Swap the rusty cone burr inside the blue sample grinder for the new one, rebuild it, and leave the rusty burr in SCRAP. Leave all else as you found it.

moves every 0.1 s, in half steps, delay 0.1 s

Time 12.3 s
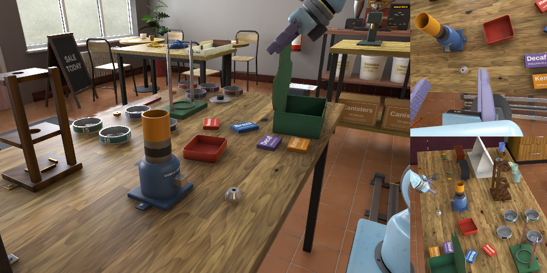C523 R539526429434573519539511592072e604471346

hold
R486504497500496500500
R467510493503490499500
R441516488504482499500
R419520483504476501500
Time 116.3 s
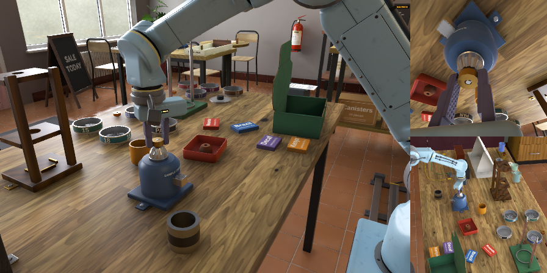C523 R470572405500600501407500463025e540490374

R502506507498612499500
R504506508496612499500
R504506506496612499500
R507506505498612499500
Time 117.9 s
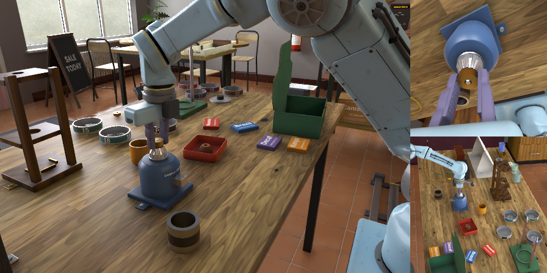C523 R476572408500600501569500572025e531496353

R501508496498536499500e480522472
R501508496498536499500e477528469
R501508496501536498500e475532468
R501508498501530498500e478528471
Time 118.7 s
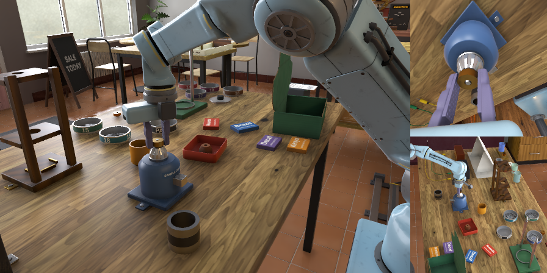C523 R476571407500600500588500547025e527501346

hold
R500500500500498500515
hold
hold
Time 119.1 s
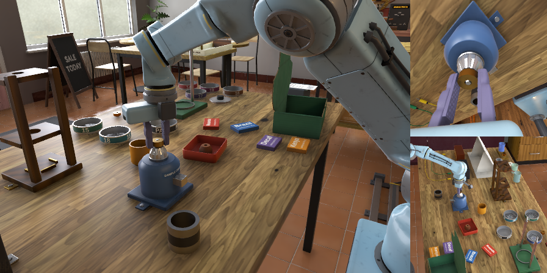C523 R476571407500600500588500547028e527501346

hold
hold
R504490501502498501500e503500492
R510476501502494501532e505498485
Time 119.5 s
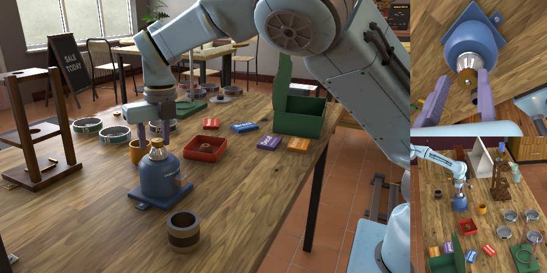C523 R476571407500600500588500547040e527501346

R513476494505484504500e514490477
R511486487510474508500
R509498480512468508500
R507508479512466508500
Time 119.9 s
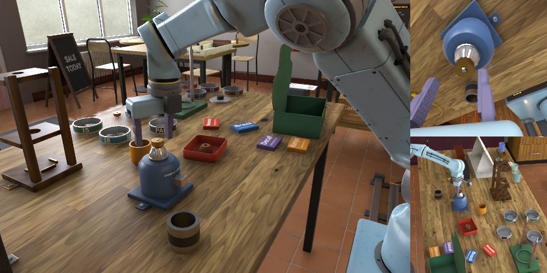C523 R479567406497600504582500557064e530499342

R508514477511466510500
R508514475511466512500
R508512477511466512500
R508512477511466512500
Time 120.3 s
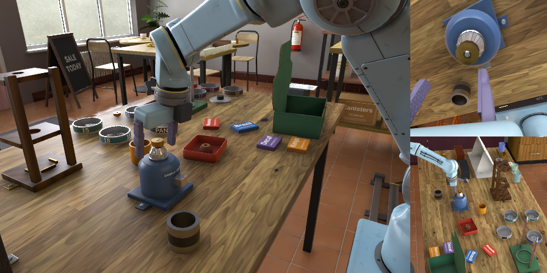C523 R480570401487599510565500576072e538494337

R508512477508466513500
R508512477508466513500
R508510477506466515500
R508510475506466515500
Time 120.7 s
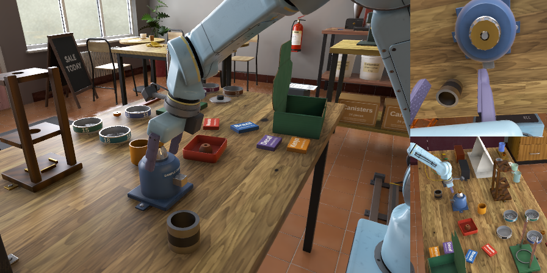C523 R482573396475596512543500590072e546487338

R508510477506466515500
R507512473503464516500
R508512475501466515500
R508510475501466515500
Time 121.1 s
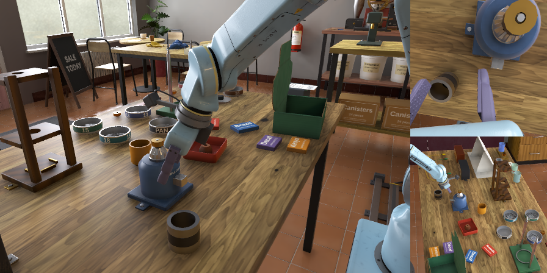C523 R484575391461592507517500598072e555481345

R507510473501466515500
R509512474499466516500
R509512474499466516500
R509512474499464516500
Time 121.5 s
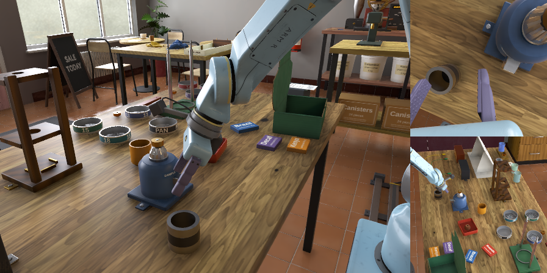C523 R485578385451587496492500600072e560478355

R507510473497464516500
R507512473495464515500
R510516472495464513500
R511518474494466513500
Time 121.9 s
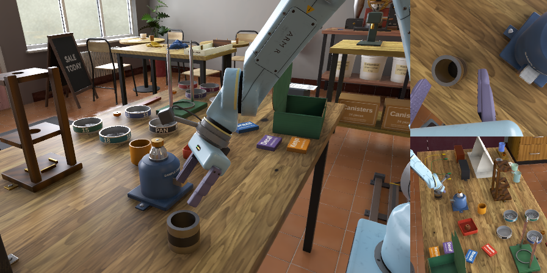C523 R487580379444580480466500594072e561477360

R509522480494474511500
R505526487497482508500
R503520492499490504500
R501510496
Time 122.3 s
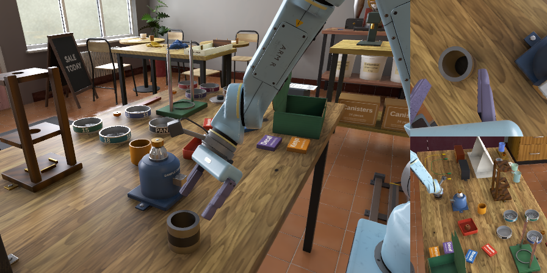C523 R489585374443575466449500586072e555480364

hold
hold
R490518492
R480536485
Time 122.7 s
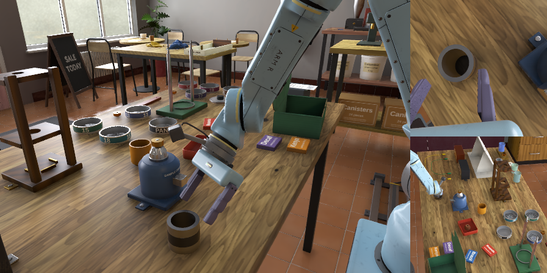C523 R489586374443575465447500585072e554481364

R474546478
R476546479
R483536481
R492522487499500502492
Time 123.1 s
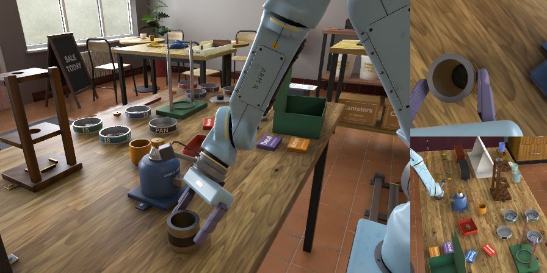C523 R484595370444575465447500585072e544486363

R496508492
R497504497
hold
hold
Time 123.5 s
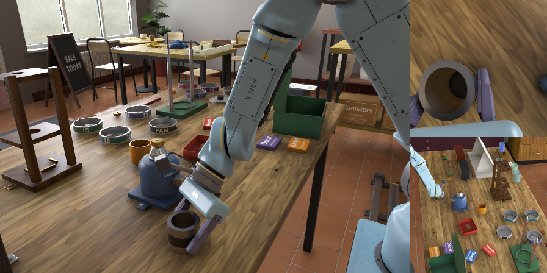C523 R483598368443574465447500585064e541488362

R500500500500500500485
hold
hold
hold
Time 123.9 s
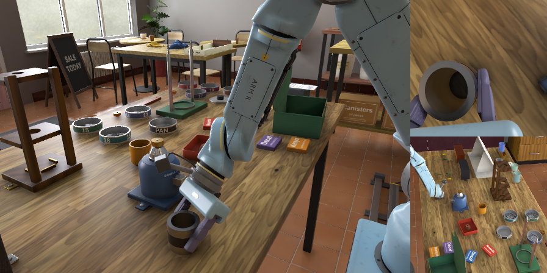C523 R483598368443574465447500585058e541488362

hold
hold
R500480500
R500456500
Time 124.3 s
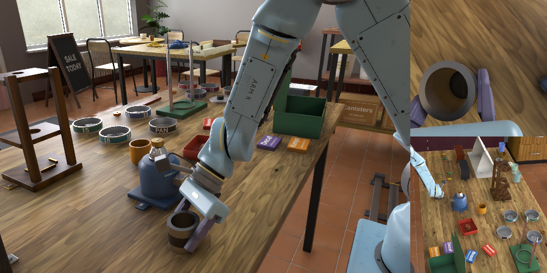C523 R483598368443574465447500585057e541488362

R502428501
R499410504
R497404516498504499500
R489408532498506499500
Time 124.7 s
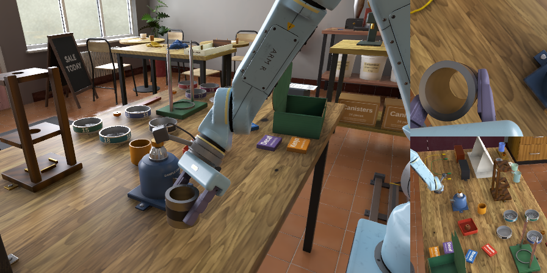C523 R483582369443574465447500585057e553481361

R482422553500510500500
R478434571500514500500
R473452584500518500500
R471466591500520500500
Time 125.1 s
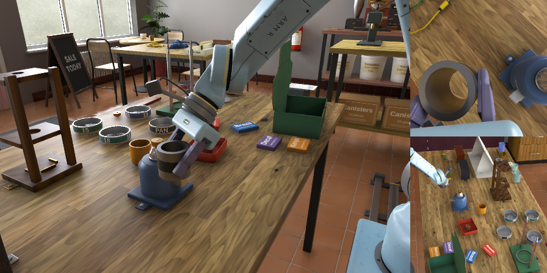C523 R479566381440574470455500589057e563477363

R468474593500520500500
R469476595500520500500
R471484589500518500500
R474496582500516500500e458520517
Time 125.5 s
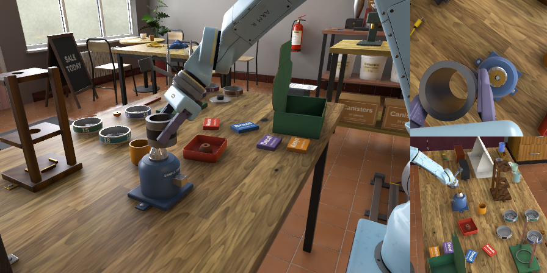C523 R472560401437574479469500595057e558479367

R483510555500512500500
R492520525
R497514508
hold
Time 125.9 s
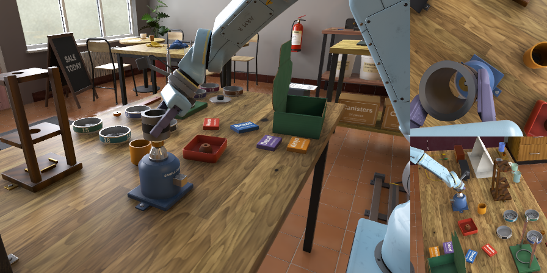C523 R469563411435575484475500597057e551482370

hold
hold
R502518501
R502536501
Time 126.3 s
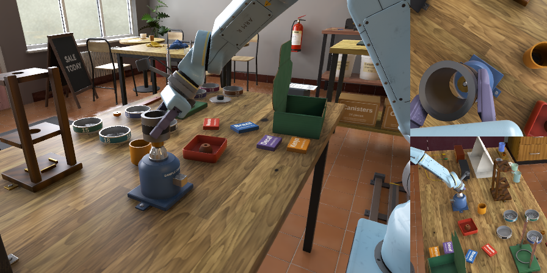C523 R469563412435575484475500597057e551483370

R500546500
R501542498
R502532501
R502522501
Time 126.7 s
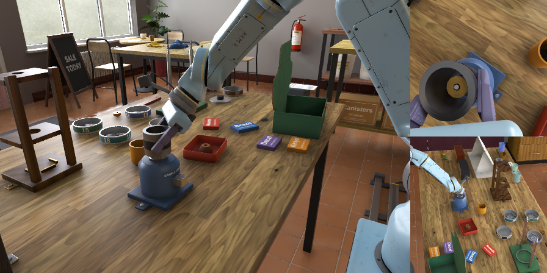C523 R469573411435575483475500597057e547485372

R500516500
R500514500
hold
hold
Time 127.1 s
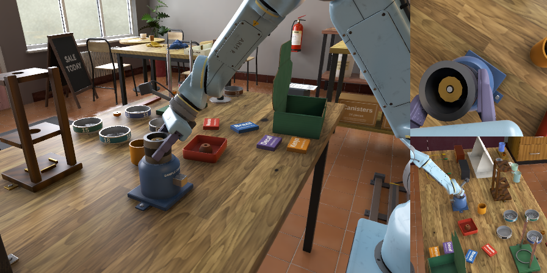C523 R469576412435574483475500597057e545487373

hold
R500500500
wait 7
R500500500500500500515
hold
hold
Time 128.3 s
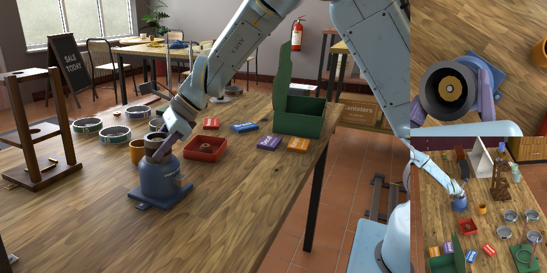C523 R469576412435574483475500597058e545487373

hold
hold
R499492504
R497478509
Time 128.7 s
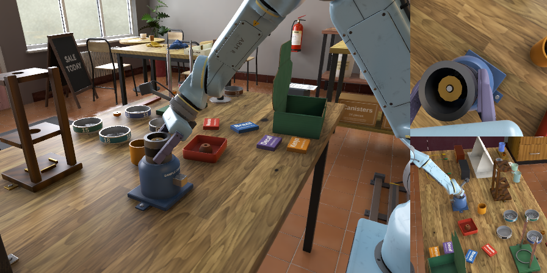C523 R469576412435575483475500597072e545487373

R498454512
R499430508500502500500
R494420523499504502500
R489430551499506504500
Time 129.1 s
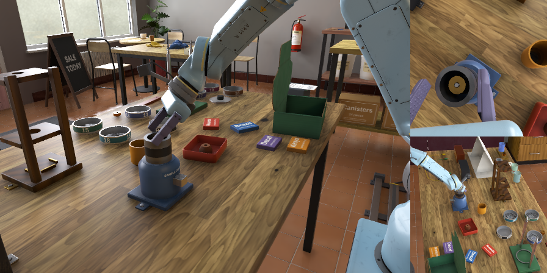C523 R469564414435574484476500597072e549484372

R484462577498510506500
R482498589499512508500
R480526595499512508500
R481538593499512508500
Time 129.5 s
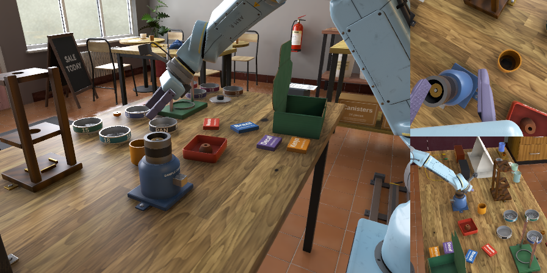C523 R465558431431571488483500599072e547486377

R481550585499512508500
R485566575500510506500
R490578558501508504500
R493584538
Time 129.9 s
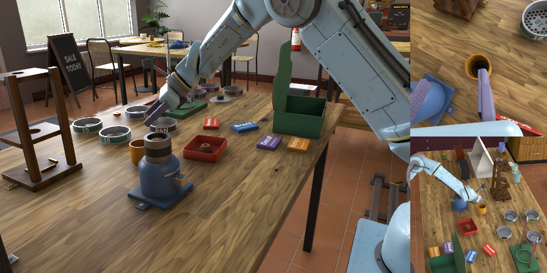C523 R461570448427568493491500600072e538496389

R495574520499502502500
R497554508499502502500
R502530501
hold
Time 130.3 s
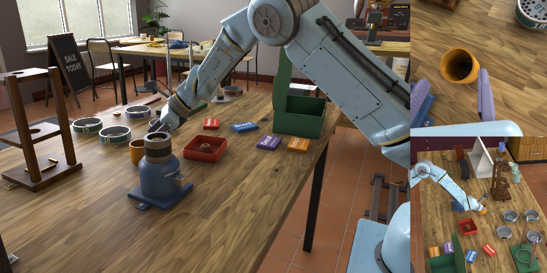C523 R461584452426567495493500600072e533504396

R500502500
hold
hold
R492510497
R479526495
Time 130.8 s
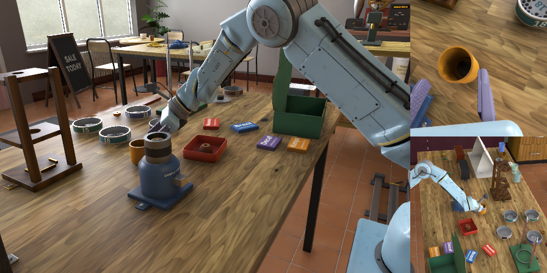C523 R461585452426567495493500600072e532505397

R468540493e469532498
R464542494
R468536493
R481524493500500500492
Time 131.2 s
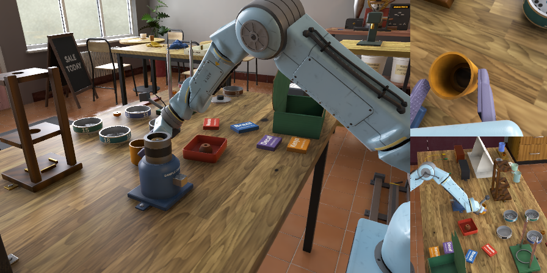C523 R455592451426567495493500600072e527511397

R490512492
R495506496
hold
hold
